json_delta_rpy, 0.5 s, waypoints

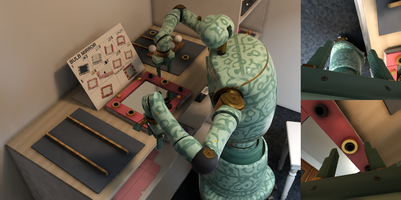R 409 -199 875, -1 0 -100, -83 -56 1, 52. L 425 315 929, 1 0 -100, 49 -87 1, 72. Base. Camera 322 1254 2029, 9 -73 -68, -100 -7 -5

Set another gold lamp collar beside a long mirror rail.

{"right": {"position": {"x": 33.6, "y": -185.9, "z": 11.3}, "rotation": {"roll": -2.8, "pitch": -1.6, "yaw": -1.9}}, "left": {"position": {"x": 0.0, "y": -0.4, "z": 0.1}}, "base": {"forward": 0.0, "left": -0.1, "turn_left": 0.0}}
